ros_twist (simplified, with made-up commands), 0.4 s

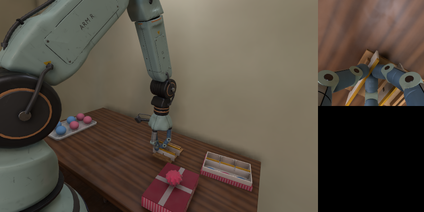R 401 -40 46, 0 0 -100, 100 2 0, 4, tips 0 -12 147, 8 5 147, -7 5 147. Base. Camera -124 -356 435, 80 50 -33, 55 -83 7

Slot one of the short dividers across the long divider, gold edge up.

twist: {linear: {x: 0.000, y: 0.000, z: 0.010}, angular: {x: 0.00, y: 0.00, z: 0.00}}
gripper: {position: 0.003}
thumb: {thumb_x: 0.000, thumb_y: 0.031, thumb_z: -0.019}
index: {index_x: -0.037, index_y: -0.022, index_z: -0.030}
middle: {middle_x: 0.040, middle_y: -0.022, middle_z: -0.030}
cmd_vel: {linear: {x: 0.000, y: 0.000}, angular: {z: 0.000}}
